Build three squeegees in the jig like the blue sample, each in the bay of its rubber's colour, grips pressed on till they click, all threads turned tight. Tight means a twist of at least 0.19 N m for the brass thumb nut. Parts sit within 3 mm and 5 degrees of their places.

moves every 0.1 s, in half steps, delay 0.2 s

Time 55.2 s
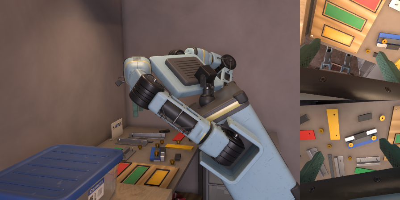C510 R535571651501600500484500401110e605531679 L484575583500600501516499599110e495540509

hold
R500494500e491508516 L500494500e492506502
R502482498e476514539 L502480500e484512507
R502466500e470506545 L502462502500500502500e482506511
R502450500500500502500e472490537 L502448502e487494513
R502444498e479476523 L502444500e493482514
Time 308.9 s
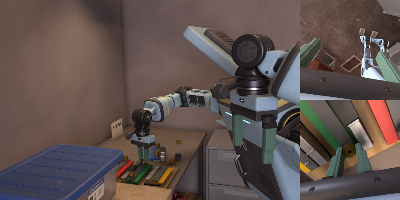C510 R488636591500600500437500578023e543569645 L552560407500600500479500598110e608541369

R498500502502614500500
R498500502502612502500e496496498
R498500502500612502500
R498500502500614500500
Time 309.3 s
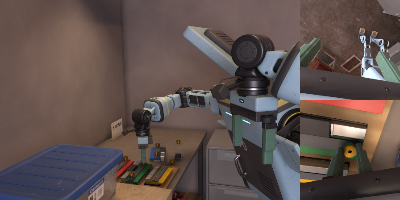C510 R488636591501600500514500599023e543569645 L552560407500600500479500598110e608541369

R498500502500614500500
R498500502500614500500
R498500502502612500500
R498500502502604500500e500498500
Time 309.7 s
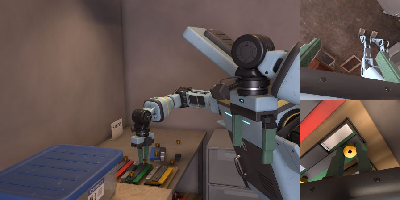C510 R488636591501600500583500556023e543569645 L552560407500600500479500598110e608541369

R498500502500568500500
R498500502500528500500
hold
hold
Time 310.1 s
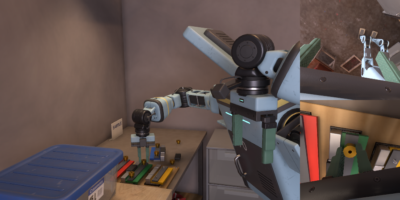C510 R488636591501600500600499502023e543569645 L552560407500600500479500598110e608541369

R498500500500504500511
hold
hold
hold
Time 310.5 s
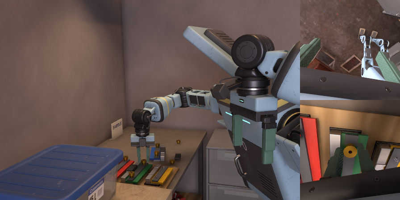C510 R488636591501600500600499500034e543569645 L552560407500600500479500598110e608541369

hold
hold
R500480500
R506462504500500500512
R529466529500504500500
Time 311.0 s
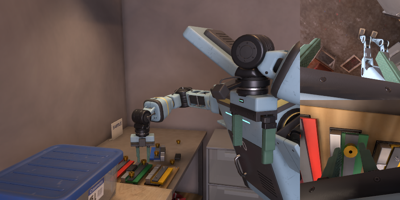C510 R488636591501600500600499499034e543569645 L552560407500600500479500598110e608541369

R554482556500506500500
R571492573500506500500
R577498577500506500500
R577502577500508500500e609496531
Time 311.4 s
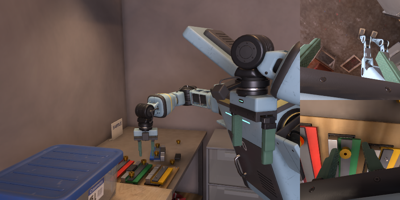C510 R495630600500600500600500497046e557567651 L552560407500600500479500598110e608541369

R575502575500508500500e615500521
R573502575500508500500
R575504577500508500500
R575504577500506500500
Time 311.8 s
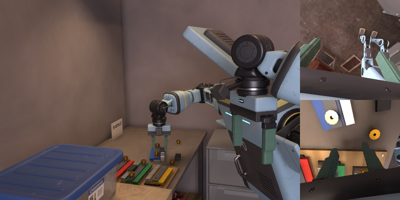C510 R511630616500600500600500491046e582566656 L552560407500600500479500598110e608541369

R573502575500506500500e601494486
R561500563502506500500e585498486
R546500546502504498500e559498488
R525500525500502498500
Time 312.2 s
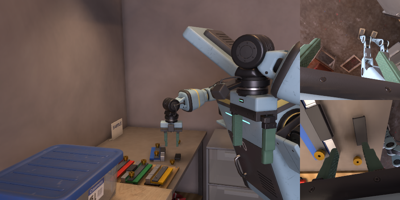C510 R527631632500600500599500486046e604565653 L552560407500600500479500598110e608541369

hold
hold
R498500500
R500504498
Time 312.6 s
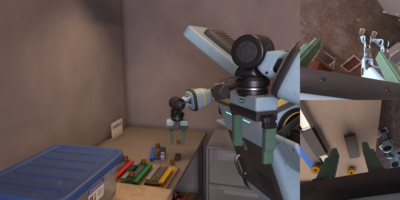C510 R532631637500600500599500485046e607564652 L552560407500600500479500598110e608541369

R499526484
R495550468
R495556468
R497552476e478508505
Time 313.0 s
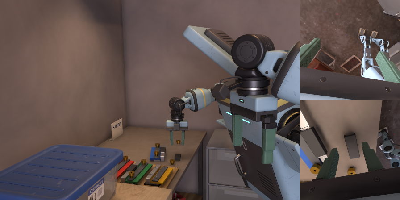C510 R531635635500600500599500485046e605564653 L552560407500600500479500598110e608541369

R499544486
R500536494
R500520500
R500506500
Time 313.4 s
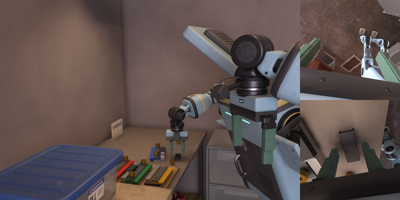C510 R531645630500600500599500485046e600565654 L552560407500600500479500598110e608541369

R500500500
R500500500502500500460
R500500500502500500460
R500500500500500500460
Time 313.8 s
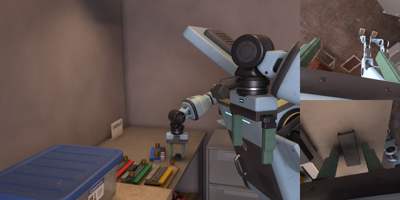C510 R531647630500600500599500485046e600565654 L552560407500600500479500598110e608541369

R500500500500500500469
hold
hold
R500474500
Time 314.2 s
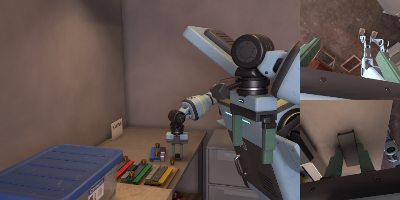C510 R531647630500600500599500485028e600565654 L552560407500600500479500598110e608541369

R500446498
R496418494498494500500e520500495
R491408486498480500500e512504499
R479430467500448500500e482504505
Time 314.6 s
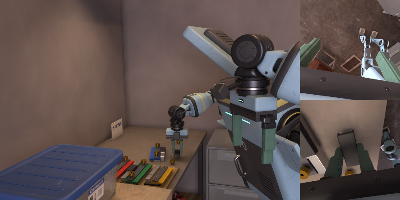C510 R530637630500600500599500486028e603565653 L552560407500600500479500598110e608541369

R466466449500416500500e448500510
R459490438500402498500e425502511
R459498436500400500500e424504507
R459498436498400502500e428502505
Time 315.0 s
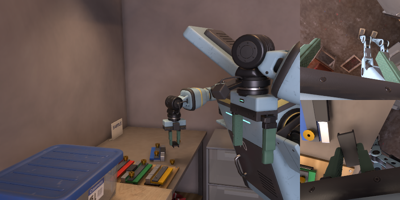C510 R525627620501600500592499539028e594565655 L552561407500600500479500598110e608542369

R463502436498400500500e422504501
R463500436500400500500e418506497
R463500434500400500500
R465500434500400500500
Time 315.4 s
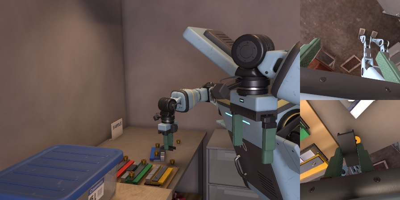C510 R516627607500600500542500591028e577566655 L552560407500600500479500598110e608541369

R467500435500400500500
R469500433498398502500
R471500433498400502500
R473500433500402500500
